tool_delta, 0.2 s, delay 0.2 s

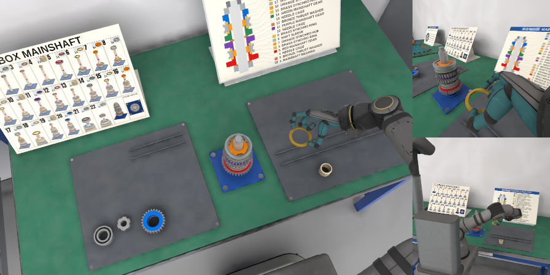R 203 860 391, -54 73 -41, -60 0 80, 33, tips 13 8 92, 13 71 93, 5 38 54. Base. Camera 983, -5 91 42, 100 5 0

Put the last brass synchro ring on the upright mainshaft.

R603530484497502503484t500504499i501494499m500500500
